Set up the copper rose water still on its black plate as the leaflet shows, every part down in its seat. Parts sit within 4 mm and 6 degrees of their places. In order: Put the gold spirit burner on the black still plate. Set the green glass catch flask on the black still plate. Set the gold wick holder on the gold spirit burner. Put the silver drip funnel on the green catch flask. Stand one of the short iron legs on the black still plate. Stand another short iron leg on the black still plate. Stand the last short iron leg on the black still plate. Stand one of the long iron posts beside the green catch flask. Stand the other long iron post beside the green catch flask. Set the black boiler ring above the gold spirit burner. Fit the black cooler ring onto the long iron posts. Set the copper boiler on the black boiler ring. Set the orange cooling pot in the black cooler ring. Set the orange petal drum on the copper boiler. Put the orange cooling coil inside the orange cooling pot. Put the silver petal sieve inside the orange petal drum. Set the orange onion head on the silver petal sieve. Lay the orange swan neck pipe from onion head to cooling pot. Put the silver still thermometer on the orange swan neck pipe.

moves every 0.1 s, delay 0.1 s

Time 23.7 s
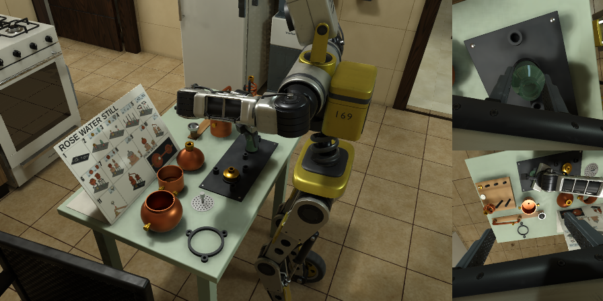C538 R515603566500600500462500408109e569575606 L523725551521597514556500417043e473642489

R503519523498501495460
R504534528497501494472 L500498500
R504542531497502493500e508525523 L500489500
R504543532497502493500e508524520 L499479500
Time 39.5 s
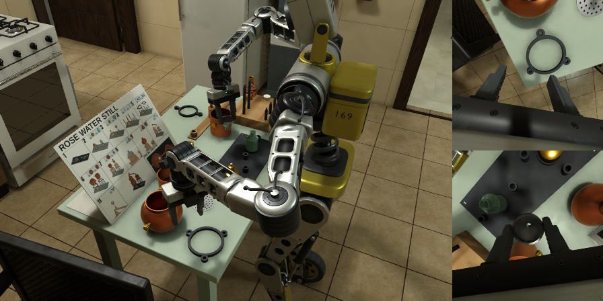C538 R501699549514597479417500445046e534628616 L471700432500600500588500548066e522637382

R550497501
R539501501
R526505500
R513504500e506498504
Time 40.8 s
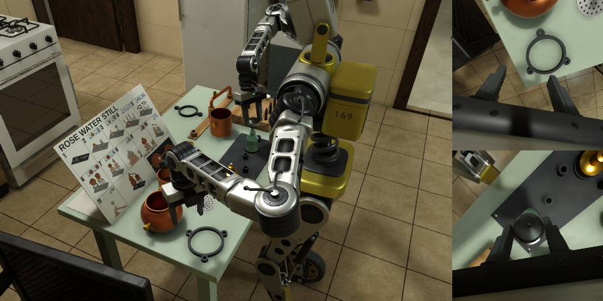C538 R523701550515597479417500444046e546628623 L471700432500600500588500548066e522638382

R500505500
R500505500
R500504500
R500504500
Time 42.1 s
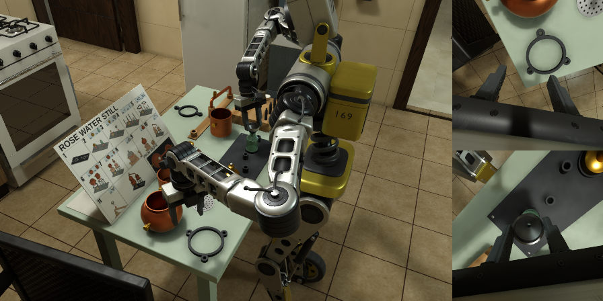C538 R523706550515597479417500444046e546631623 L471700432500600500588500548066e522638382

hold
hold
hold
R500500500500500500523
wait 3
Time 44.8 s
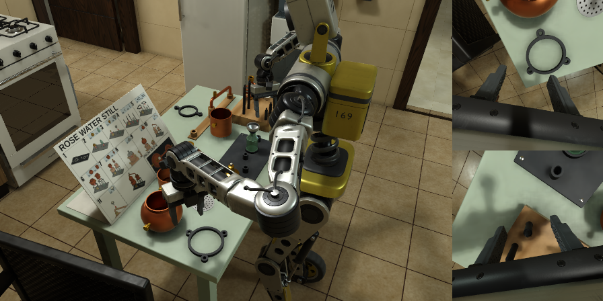C538 R538718588508597476406500467069e592633630 L471700432500600500588500548066e522638382

R500503500e499501500
hold
hold
R500500500500500500460
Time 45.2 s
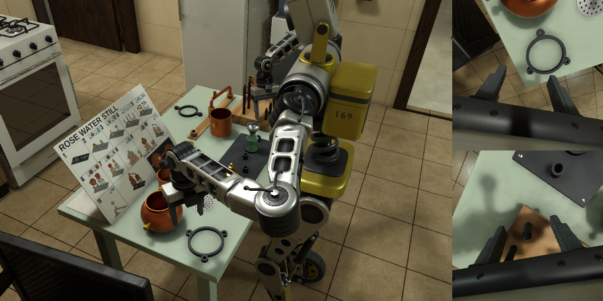C538 R538719588508597476405500467069e591633631 L471700432500600500588500548066e522638382

R500500500500500500460
R500500500500500500460
R500499500500500500467
hold
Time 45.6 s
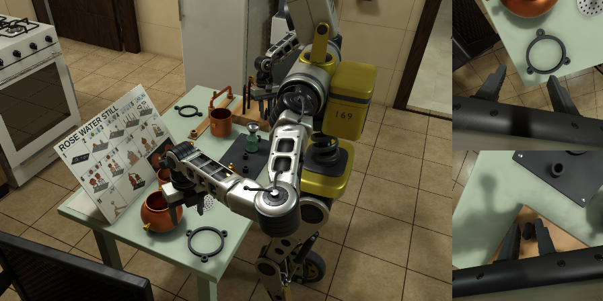C538 R538719588508597476405500467012e591633631 L471700432500600500588500548066e522638382

hold
R500497500
R500484500
R500472500
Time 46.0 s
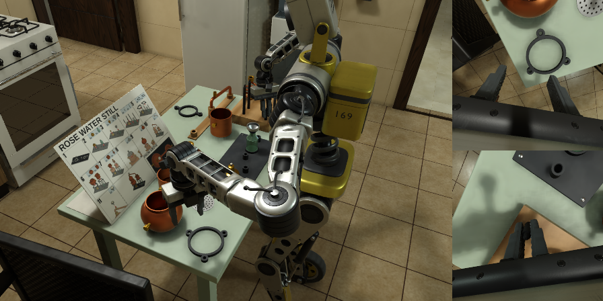C538 R538718588508597476405500467011e591633631 L471700432500600500588500548066e522638382

R500469499
R500474499
R500486500
R500496500
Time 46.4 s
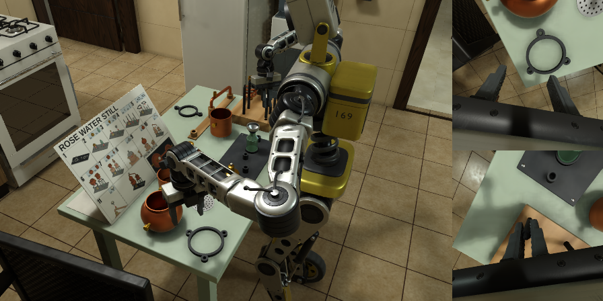C538 R538706588508597476406500467011e596631630 L471700432500600500588500548066e522638382

hold
hold
R489497491500502500500
R478493482500503500500
R468492474500504500500
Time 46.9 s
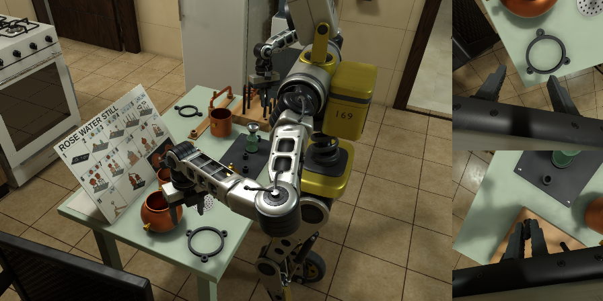C538 R535705585508597476405500469011e594631630 L471699432500600500588500548066e522638382

R463492469499505500500
R462492465499505500500e442493497
R462493464499505500500e444492494
R464495463499505500500
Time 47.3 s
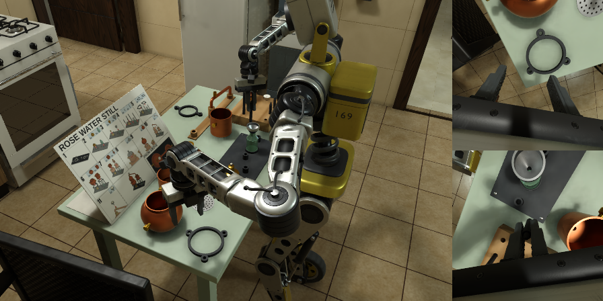C538 R520701571507596475403500476011e571629631 L471700432500600500588500548066e522638382

R467498461500505501500
R470501458500504501500
R472503456500504500500
R475506455500504500500e453503472
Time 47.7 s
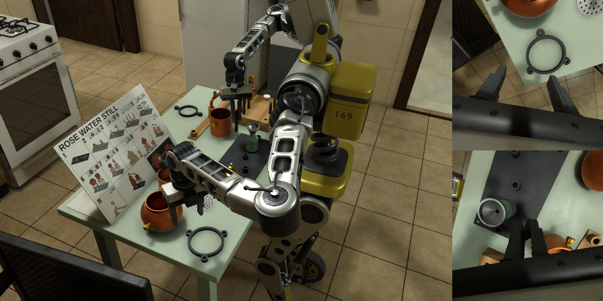C538 R505701553505596474402500482011e548629624 L471700432500600500588500548066e522638382

R478508455500504501500e457503470
R479509454500504501500e461506467
R479509454500504501500e464509464
R479509455500504501500e468510463
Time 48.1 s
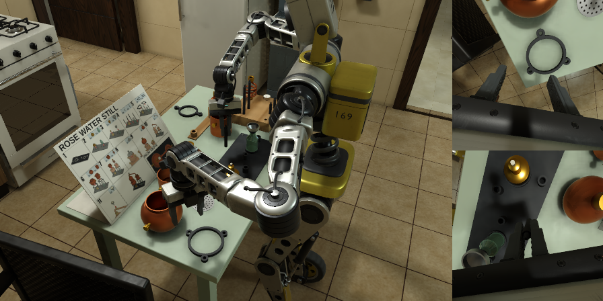C538 R496705533503597474401500489011e528631610 L471700432500600500588500548066e522638382

R481509458500503500500e472509462
R486511468500502500500e481509471
R491511479e489507481
R496507491499501501500
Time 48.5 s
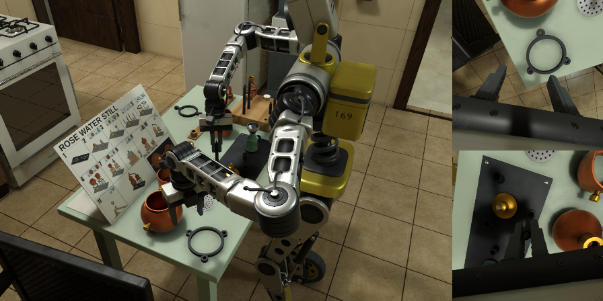C538 R488710516502597475400501493011e516635594 L470700432500600500588500548066e522638382

R499502497
R500500500
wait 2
R500502501
R500504501501500500500
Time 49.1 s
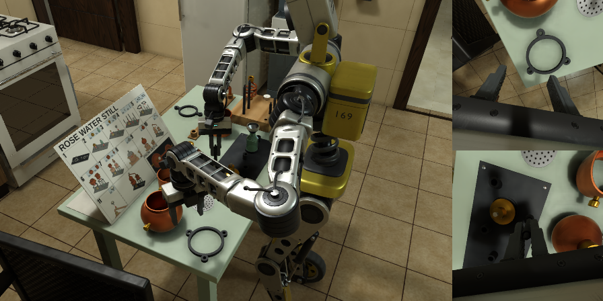C538 R488711515501597474400500493011e515636592 L471700432500600500588500548066e522638382

R500506500
R500506500
R500505500
R500505500
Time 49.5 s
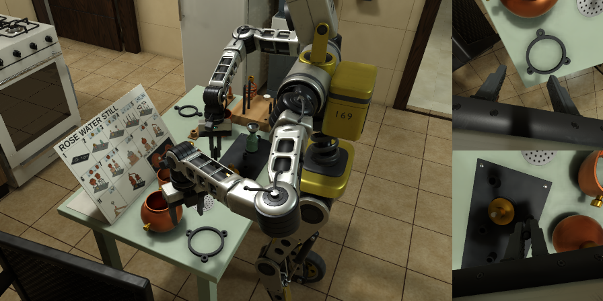C538 R488713515502597475400500493011e515637592 L471700432500600500588500548066e522638382

R500505500
R500506500
R500506500
R500505500
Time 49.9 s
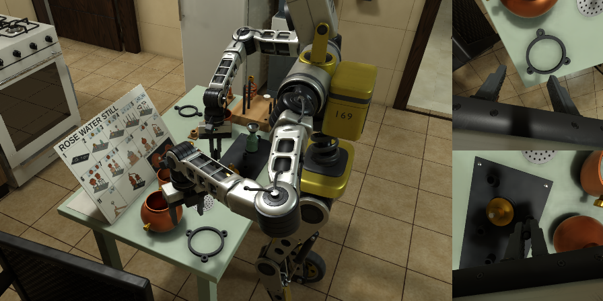C538 R488715515502597475400500493011e515639591 L471700432500600500588500548066e522638382

R500505500
R500505500
R500505500
R500505500
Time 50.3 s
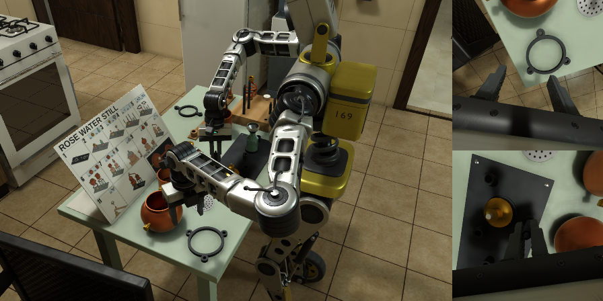C538 R488718515501597475400500493011e515640591 L471700432500600500588500548066e522638382

R500504500
hold
hold
R500500500
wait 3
R500500500500500500521
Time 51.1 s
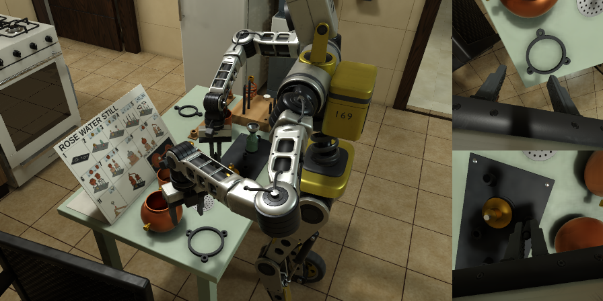C538 R488719515502597475400500493011e515641591 L471700432500600500588500548066e522638382

hold
hold
hold
R500499500
R500491500
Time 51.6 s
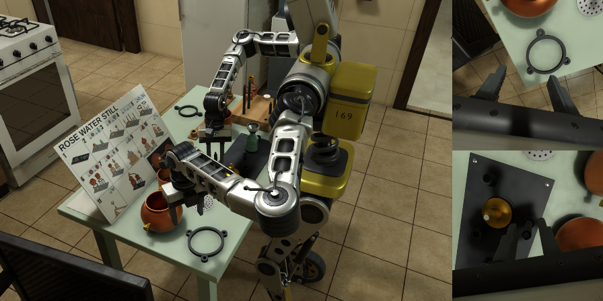C538 R488719515502597475400500493032e515641591 L471700432500600500588500548066e522638382

R500481500
R500473501
R501469502
R506472512
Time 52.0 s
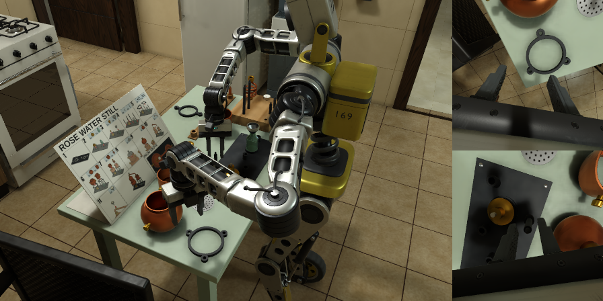C538 R488712515501597475400500493032e515637592 L471700432500600500588500548066e522638382

R513478524
R518484535
R522490542
R524493544499500499500
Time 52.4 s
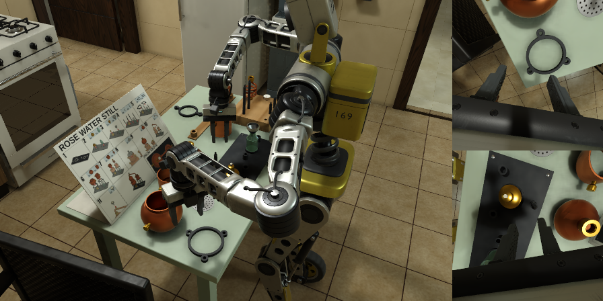C538 R493701525501597475400499494032e521630602 L471700432500600500588500548066e522638382

R525493544e539492535
R526494544e543493533
R526495544e547495530
R527497544e551497527 Le500498500
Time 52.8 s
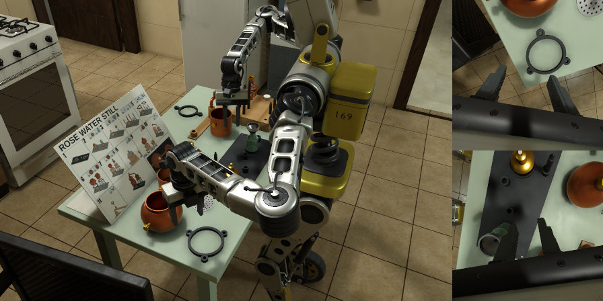C538 R503698544501596473400500494032e539627619 L471700432500600500588500548066e522638382

R528497543e554500523
R530499542e556501518
R530500541e559503514
R530501541e560503508
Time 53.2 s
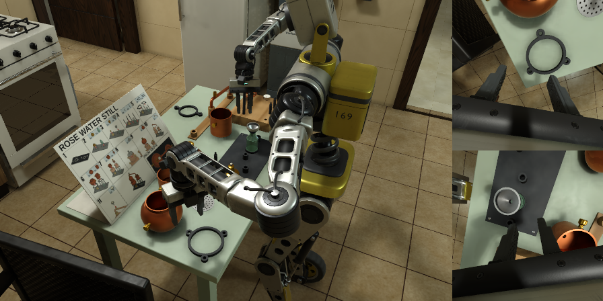C538 R516697563502596473400500494032e563627629 L471700432500600500588500548066e522638382

R532502541e560504502
R532502540
R532503540
R532503540
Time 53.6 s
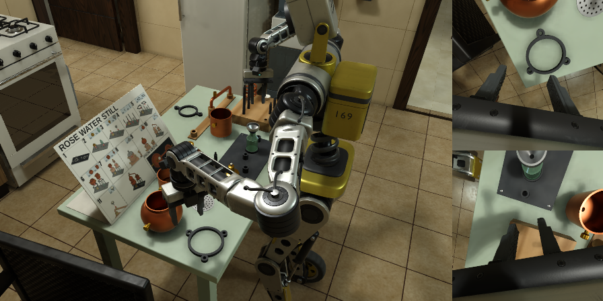C538 R530697581501596473400500494032e590629631 L471700432500600500588500548066e522638382

R530503538
R523509529
R515517518501500499500
R506523509
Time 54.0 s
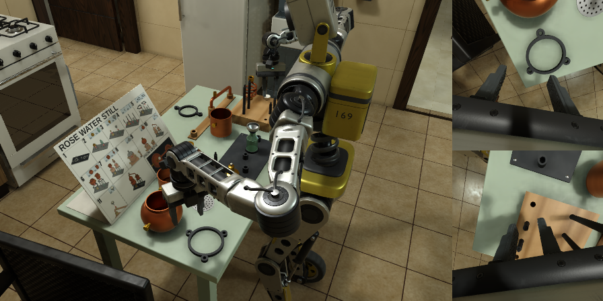C538 R542700597501596473400500494032e610632625 L471700432500600500588500548066e522638382

R501526503
R500527500
R500527500
R500524500
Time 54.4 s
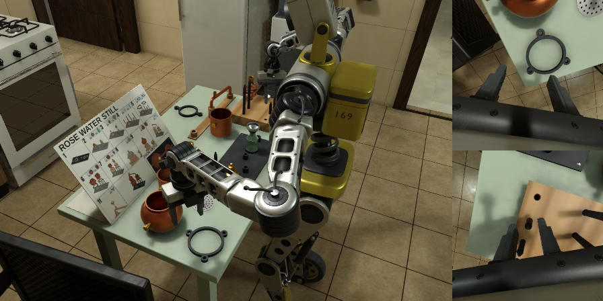C538 R544711599502597474400501494032e609632626 L471700432500600500588500548066e522638382

R500519500
R500511500
hold
hold
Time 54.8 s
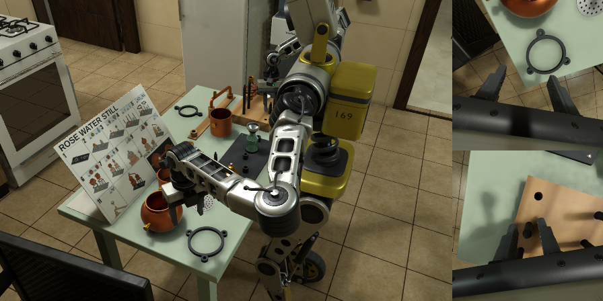C538 R544719599502597474400501494032e605633627 L471700432500600500588500548066e522638382

hold
R500500499500500500468
hold
R500500500
hold
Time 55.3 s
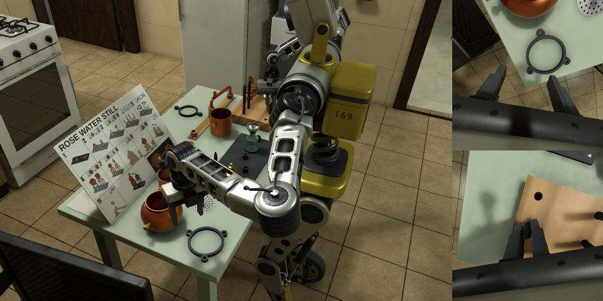C538 R544719599502597474400501494011e605633627 L471700432500600500588500548066e522638382

R500492500
R500478500
R500469500
R500470500
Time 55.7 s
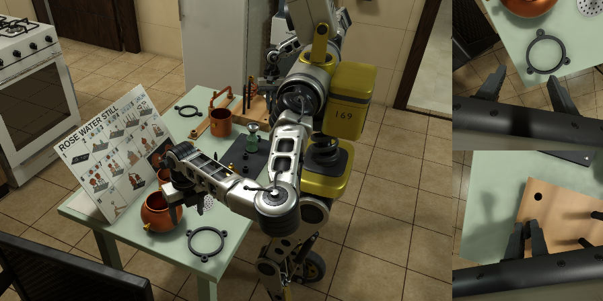C538 R544715599502597474400500494011e607632626 L471700432500600500588500548066e522638382

R500479500500500500500
R500490500
hold
hold
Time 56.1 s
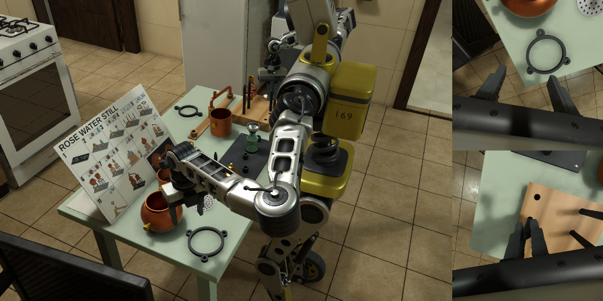C538 R544706599502597474400500494011e611632625 L471700432500600500588500548066e522638382

hold
R492493491
R483485481
R474484471
R468487463e452493514 Le499500500
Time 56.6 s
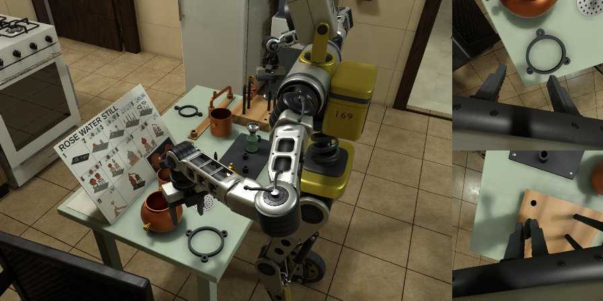C538 R540702595502597474400500494011e607632627 L471700432500600500588500548066e522638382

R465488459
R465487460
R466488459
R465488459500500501500e437488495
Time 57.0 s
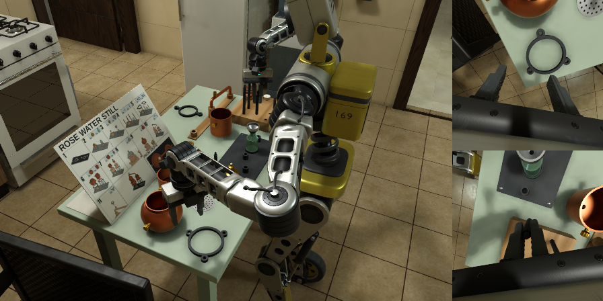C538 R526697578503597475400501493011e583628631 L471700432500600500588500548066e522637382

R466489458
R468490456
R472492454
R476495451e446493474
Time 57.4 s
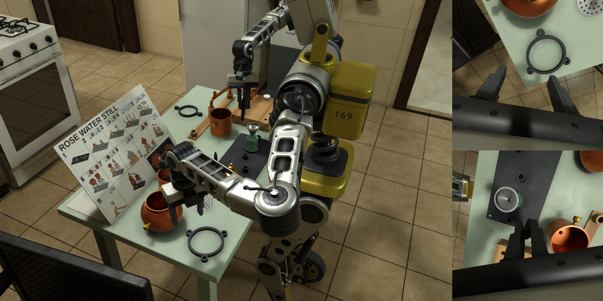C538 R511692559502597475400501493011e555624627 L471700432500600500588500548066e522637382

R481498449
R485500448
R490503447
R495506446
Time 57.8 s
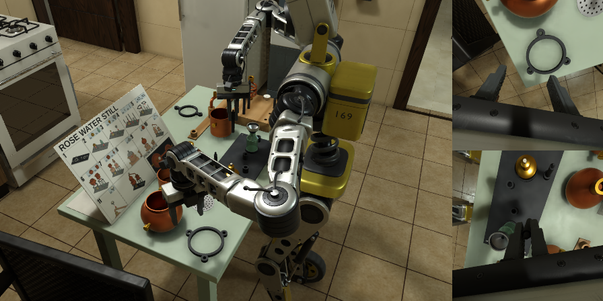C538 R502691537502597475400500493011e533622614 L471700432500600500588500548066e522638382

R499508446e464503457
R502509446e468503455
R502510447e472506454
R503513449e477510456
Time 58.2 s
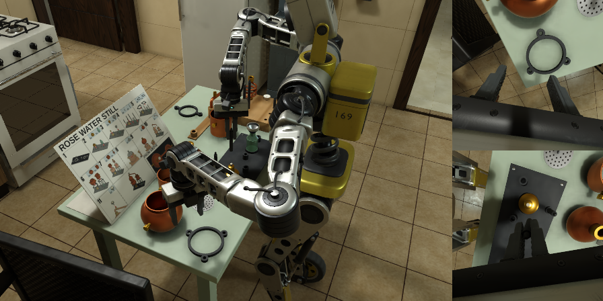C538 R502694513502597475400500493011e516623595 L471700432500600500588500548066e522638382

R502523457e483516461
R501532468499500501500e489521468 Le501504500
R501531483e495520482
R501523495e498512491
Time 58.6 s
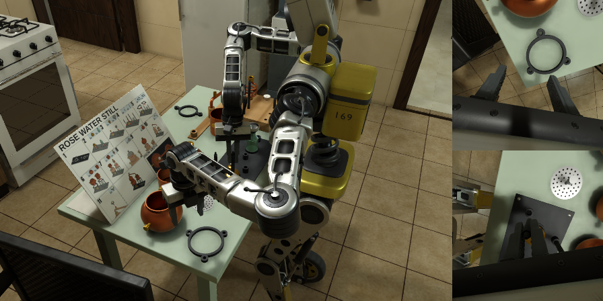C538 R503704494502597475400500493011e508630577 L471700432500600500588500548066e522638382

R500513500
hold
hold
hold
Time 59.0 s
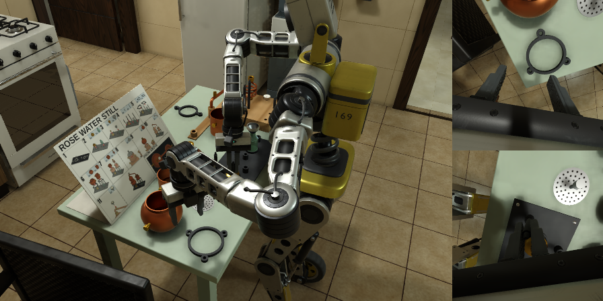C538 R503711492501597474400499494011e508634574 L470700432500600500588500548066e523639382

R500501501
R500503501500500499500
R500505501
R500505500
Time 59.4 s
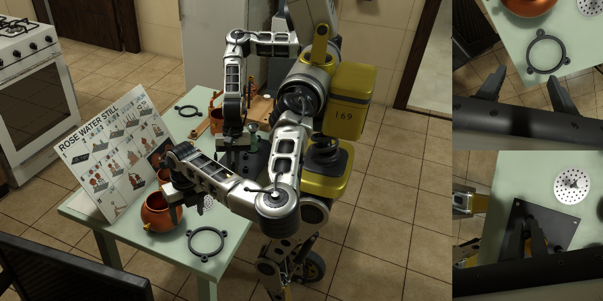C538 R503711493502597474400500494011e508634575 L471700432500600500588500548066e523638382

R500505500
R500505500
R500505500
R500505500
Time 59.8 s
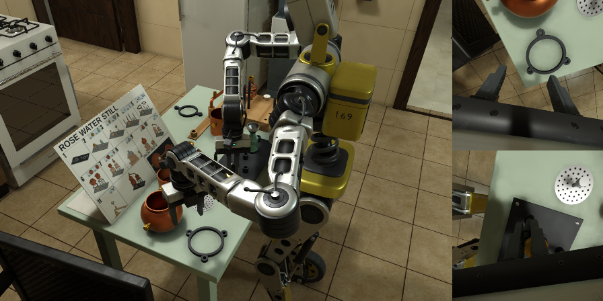C538 R503714493502597474400500493011e508636574 L471700432500600500588500548066e523638382

R500505500
R500505500
R500506500
R500506500
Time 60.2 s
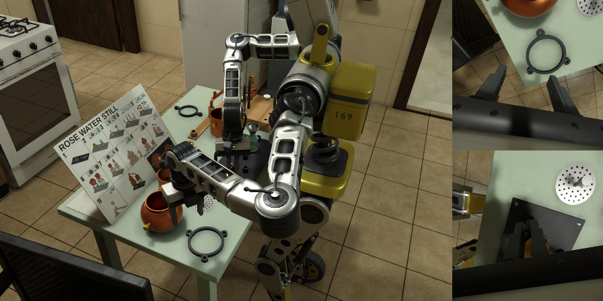C538 R503716493502597474400500494011e508637574 L471700432500600500588500548066e522638382

R500505500
R500505500
R500505500
hold
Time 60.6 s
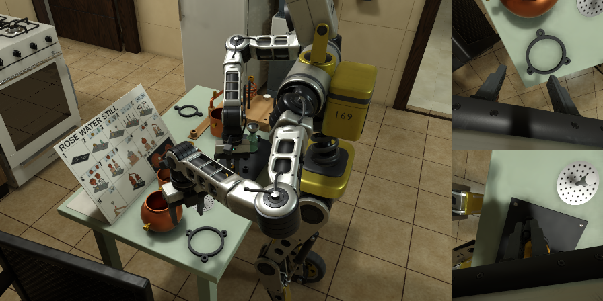C538 R503719493502597474400500493011e508639574 L471700432500600500588500548066e522638382

R500502500
hold
hold
R500500500
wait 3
R500500500500500500521
hold
hold
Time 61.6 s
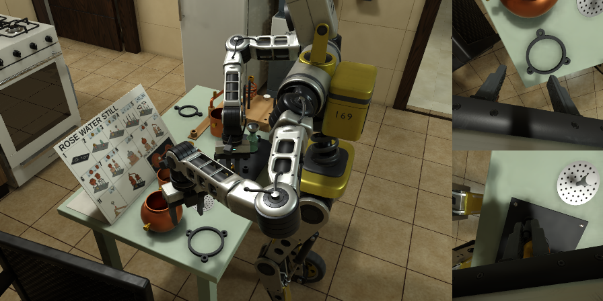C538 R503719493502597474400500493028e508639573 L471700432500600500588500548066e522638382

hold
R500499500
R500491500
R500482501
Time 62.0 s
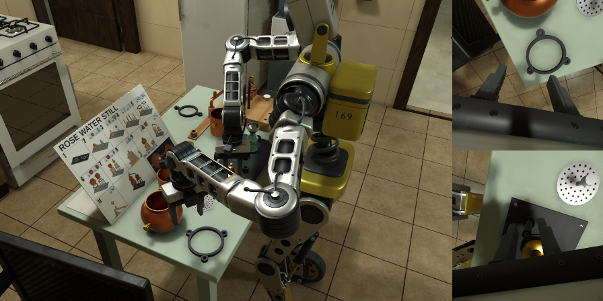C538 R503718493502597474400500493032e508639573 L471700432500600500588500548066e522638382

R500474500
R500470502
R500470513501500500500
R501474527501501500500
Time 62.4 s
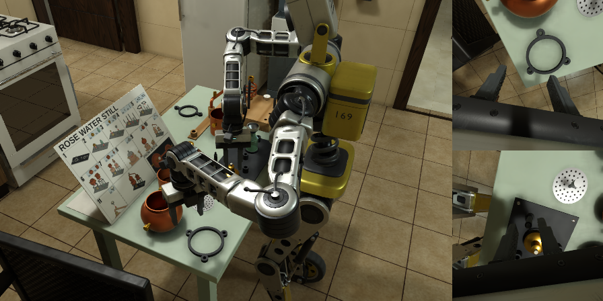C538 R503706494502597474400500493032e508633576 L471700432500600500588500548066e522638382

R501483540501502500500
R501491550502503500500
R501495554503503500500
R501496554503502499500
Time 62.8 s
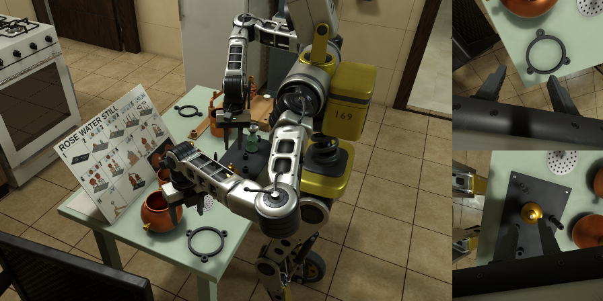C538 R503700512500597477400500497032e514626591 L471700432500600500588500548066e523638382

R501495554502502499500e531490540
R503495554502503500500e535490539
R506496554503503500500e537493535
R508497553503503500500e540495532
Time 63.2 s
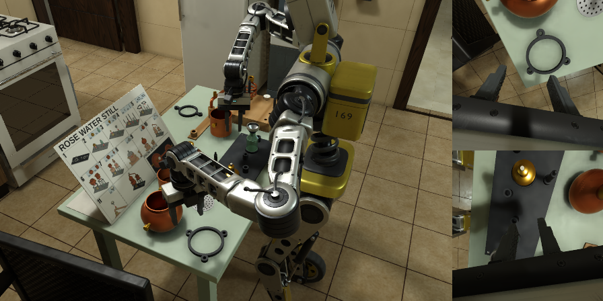C538 R504697536500598480400500501032e528622609 L471699432500600500588500548066e523638382

R512498553503503500500e545496531
R516499552504503499500e546498527
R520499551504503499500e549498523
R523500549504503500500
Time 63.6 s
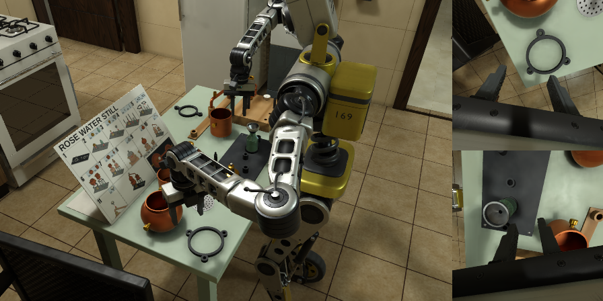C538 R510697560499599484400500506032e547621623 L471700432500600500588500548066e523639382

R526501547504503500500
R529502546504503499500
R533502544504504499500
R535503542504504499500
